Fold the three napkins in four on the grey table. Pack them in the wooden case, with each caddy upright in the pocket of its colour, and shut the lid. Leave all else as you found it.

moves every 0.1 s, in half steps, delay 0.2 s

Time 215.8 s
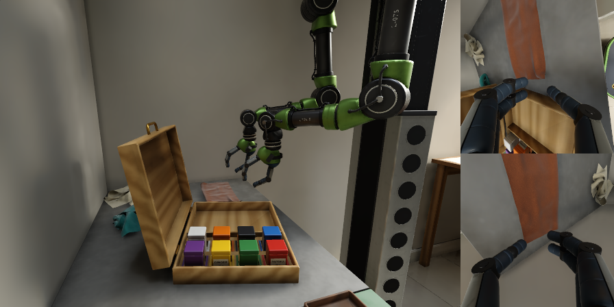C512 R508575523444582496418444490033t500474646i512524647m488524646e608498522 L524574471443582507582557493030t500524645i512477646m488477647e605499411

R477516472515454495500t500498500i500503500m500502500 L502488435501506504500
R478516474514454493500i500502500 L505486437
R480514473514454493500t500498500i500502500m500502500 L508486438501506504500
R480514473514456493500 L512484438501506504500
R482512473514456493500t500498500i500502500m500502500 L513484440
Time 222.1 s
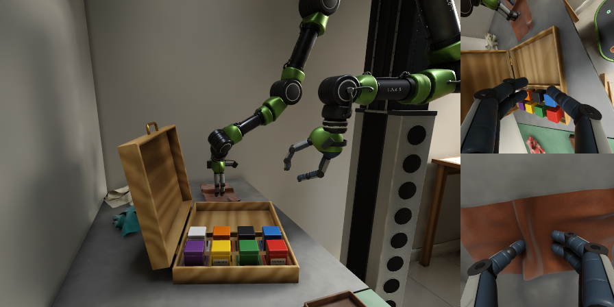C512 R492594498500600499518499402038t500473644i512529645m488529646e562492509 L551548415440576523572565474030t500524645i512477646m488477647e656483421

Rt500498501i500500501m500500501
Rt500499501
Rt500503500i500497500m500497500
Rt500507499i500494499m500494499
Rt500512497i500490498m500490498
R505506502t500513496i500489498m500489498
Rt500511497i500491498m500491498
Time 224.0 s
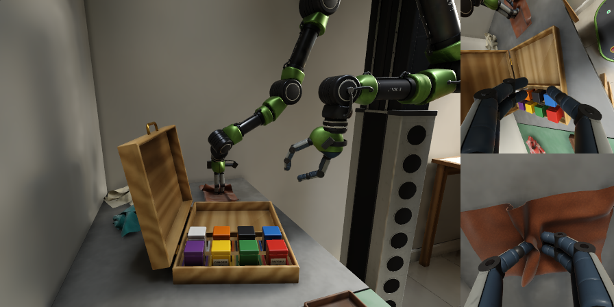C512 R492595498499600500518500402012t500486643i512515645m488514645e562492509 L551548415439576523572565474030t500524645i512477646m488477647e656483421

R504506501t500509497i500494498m500494498
Rt500511496i500493498m500492498
Ri500493498m500493498
Rt500507498i500494499m500494499
R503504503
R503506503t500504499i500497500m500497500
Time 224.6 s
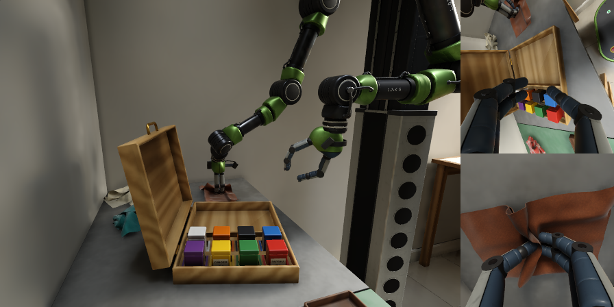C512 R492595498499600500518500402000t500493641i512510643m488508643e562492509 L551548415440576523572565474030t500524645i512477646m488477647e656483421

Rt500503500i500498500m500498500
Rt500500501i500499501m500499501
Rt500504499i500497500m500497500
R505506502i500496499m500496499
Rt500507497i500494498m500494498
Rt500508497m500493498
Ri500494498
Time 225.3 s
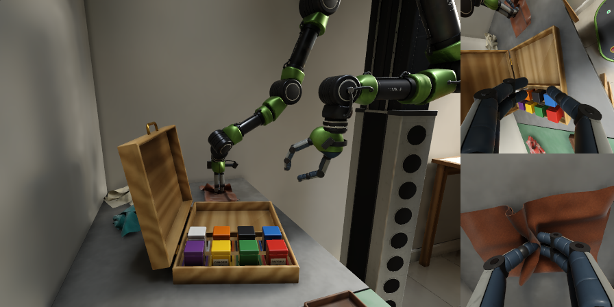C512 R492595498499600500518500402000t500493642i512508644m488508644e562492509 L551548415439576523572565474030t500524645i512477646m488477647e656483421

Ri500494498
hold
Rt500508496i500493498
hold
Rm500493497
R503506503t500509496
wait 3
R503496501
R504490501
R504480501
R504468501
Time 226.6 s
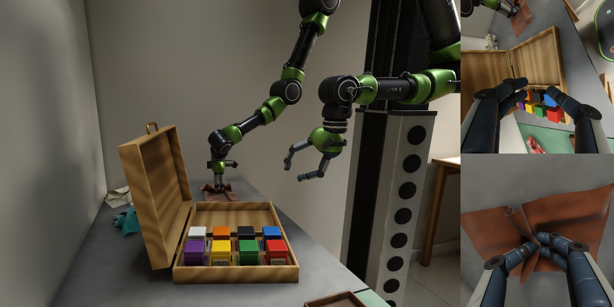C512 R492595498500600500518500402000t500494642i512507644m488507644e562492509 L551548415440576523572565474030t500524645i512477646m488477647e656483421

R503460501
R503456501
R503456501
R502456499
R502456499
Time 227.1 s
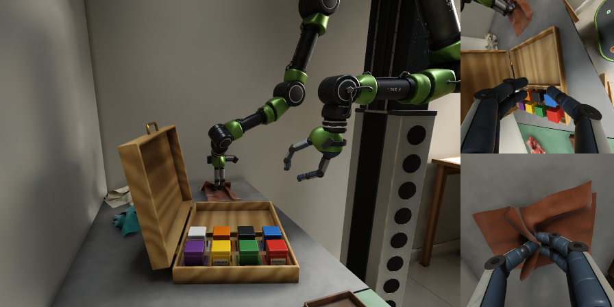C512 R492588498500600500518500402000t500494642i512507644m488507644e566494511 L551548415440576523572565474030t500524645i512477646m488477647e656483421

R502456499
R500454500
R503456501502500499500
R503456501
R503456501
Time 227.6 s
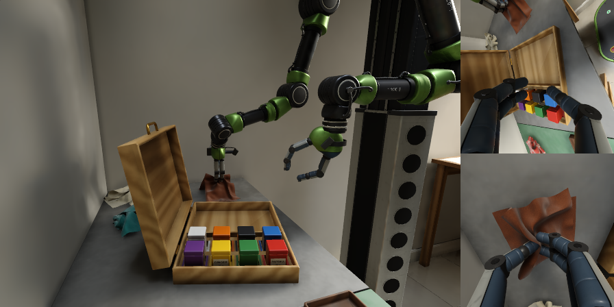C512 R492580498499600500518500402000t500494642i512507644m488507644e570495512 L550548415440576523572565474030t500524645i512477646m488477647e656483421

R502456499
R502456499
R502456499
R503456501
R503462501499500498500
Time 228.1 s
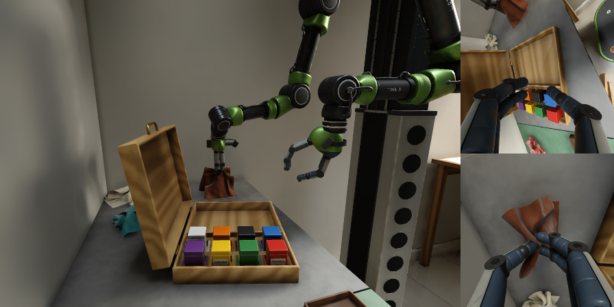C512 R492571498500600501518501402000t500494642i512507644m488507644e572496513 L550548415440576523572565474030t500524645i512477646m488477647e656483421

R501470502
R500480500
hold
hold
hold
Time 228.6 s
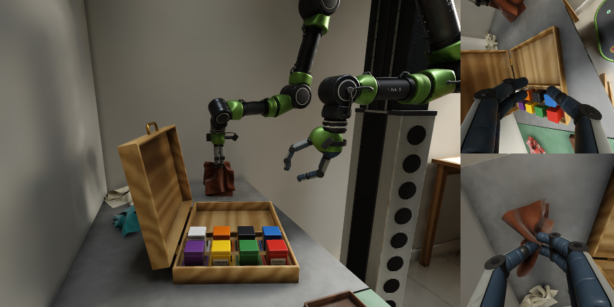C512 R492565498501600500518500402000t500494642i512507644m488507644e574496514 L551548415440576523572565474030t500524645i512477646m488477647e656483421

R503498501
hold
hold
hold
hold
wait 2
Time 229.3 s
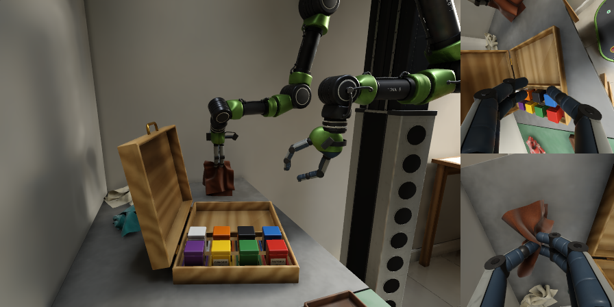C512 R492565498501600500518500402000t500494642i512507644m488507644e573496514 L551548415440576523572565474030t500524645i512477646m488477647e656483421

hold
R496496501500492500500
R490490501500484500500
R480484503501474502500
R472480506501466502500
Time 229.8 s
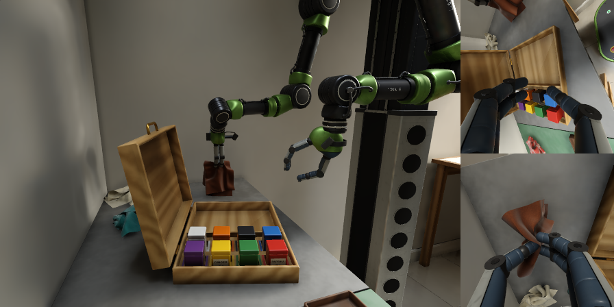C512 R492565498501600500519500402000t500494642i512507644m488507644e573496514 L550548415440576523572565474030t500524645i512477646m488477647e656483421

R467480508501460502500
R465480508498456501500
R465484508499456503500
R465486508499456503500
R465492508501456502500
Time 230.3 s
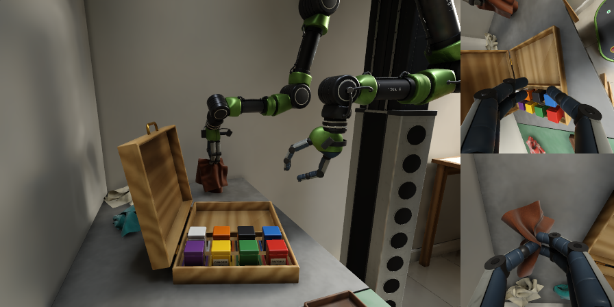C512 R486561499500600500543500410000t500494642i512507644m488507644e573496514 L551548415440576523572565474030t500524645i512477646m488477647e656483421

R465496508500454500500
R463498509500454500500
R463498509500456500500
R463498509501456502500
R464498511501456502500
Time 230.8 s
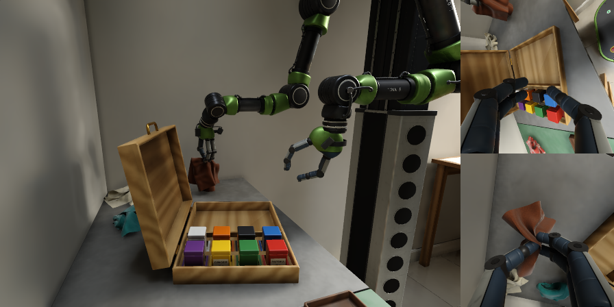C512 R479560500500600500566500425000t500494642i512507644m488507644e572496515 L551548415440576523572565474030t500524645i512477646m488477647e656483421

R464500511499456503500
R464500511499456503500
R464500511499456503500
R464500511501456502500
R464502511500456500500
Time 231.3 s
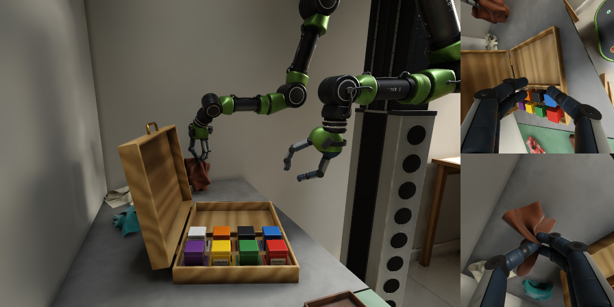C512 R471561502500600500586500450000t500494642i512507644m488507644e570495516 L550548415440576523572565474030t500524645i512477646m488477647e656483421

R464504511500456500500
R467504510498462501500
R474502509499470503500
R485500505499480503500
R493498505
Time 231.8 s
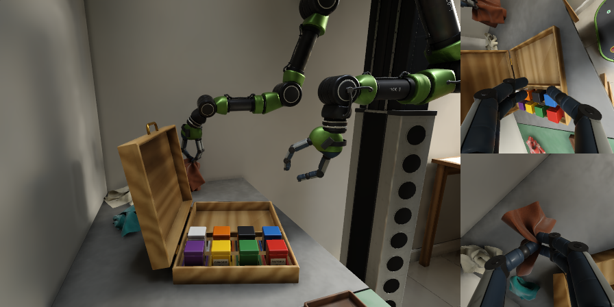C512 R464561504500600500597500476000t500494642i512507644m488507644e565494517 L550548415440576523572565474030t500524645i512477646m488477647e656483421

hold
hold
hold
hold
hold
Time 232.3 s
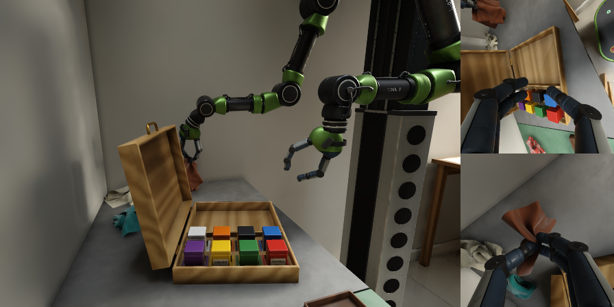C512 R462561505499600500598500483000t500494642i512507644m488507644e564494517 L551548415440576523572565474030t500524645i512477646m488477647e656483421

hold
hold
hold
R508506499
R512512498501500502500
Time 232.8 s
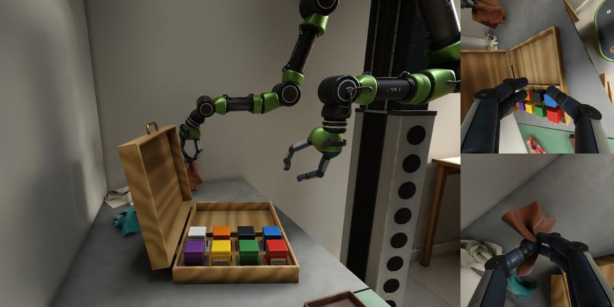C512 R462561505499600499598501483000t500494642i512507644m488507644e564494517 L550548415440576523572565474030t500524645i512477646m488477647e656483421

R521522494501500504500
R528530494503500508500
R536532494503500509500
R540530492502500512500
R546526492503500514500
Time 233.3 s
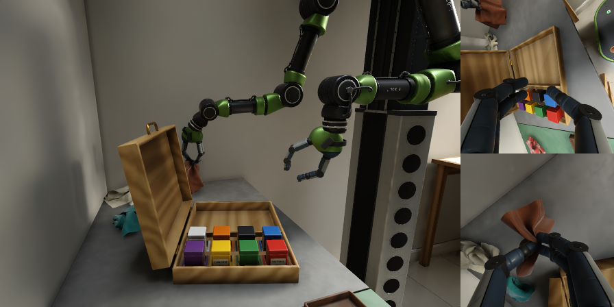C512 R465565504497600500598503482000t500494642i512507644m488507644e567495517 L550548415440576523572565474030t500524645i512477646m488477647e656483421

R548522491503500516500
R550522493503500516500
R550520493502500516500
R550520493502500516500
R550518493502500518500
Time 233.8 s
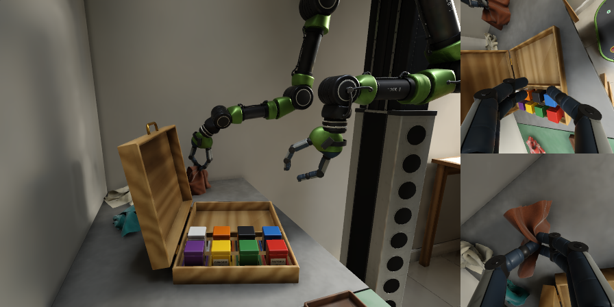C512 R472570503489599502598511482000t500494642i512507644m488507644e578497518 L550548415440576523572565474030t500524645i512477646m488477647e656483421

R550520493504500518500
R550522491502500518500
R548524491502500518500
R548526491502500518500
R546526492502500518500m500492497
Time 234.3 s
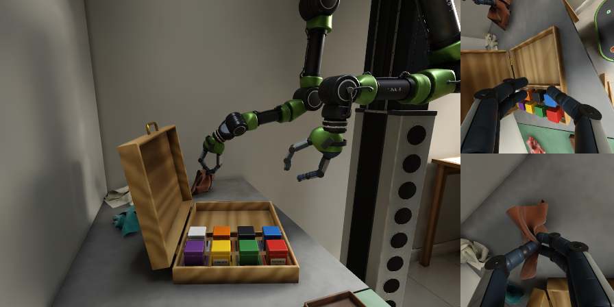C512 R482574501477597505596524483000t500494642i512507644m488507644e590499521 L551548415440576523572565474030t500524645i512477646m488477647e656483421

R544526493503500516500
R540524494503500514500
R532520495502500512500
R520512497
hold
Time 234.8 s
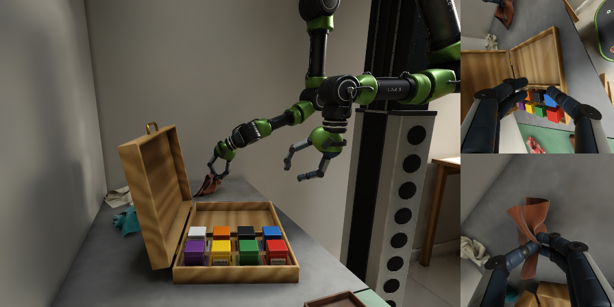C512 R491579500466594507592535483000t500494642i512507644m488507644e598499524 L551548415440576523572565474030t500524645i512477646m488477647e656483421

hold
hold
hold
R508502499501500502500
R515506499501500504500
R525512498500500506500
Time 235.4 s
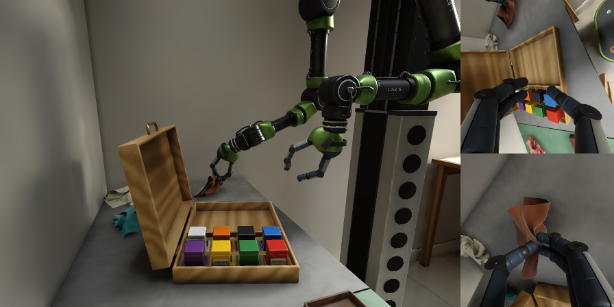C512 R492580499464593507591537483000t500494642i512507644m488507644e600499525 L551548415440576523572565474030t500524645i512477646m488477647e656483421

R530516496501500510500
R537518495501500510500
R538518495502500512500
R538520495502500512500
R538520495502500512500
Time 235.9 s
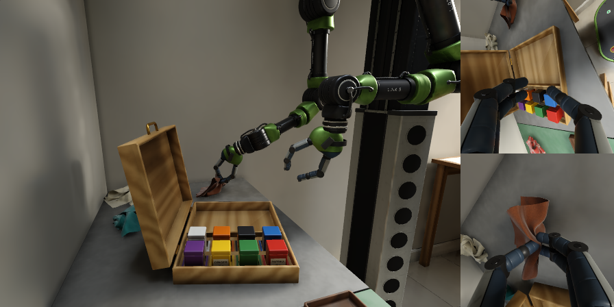C512 R496582499460591508590541484000t500494642i512507644m488507644e602498527 L551548415440576523572565474030t500524645i512477646m488477647e656483421

R538520493
R538520495500498506500
R538522495500500506500
R536522494
R530518494499500504500
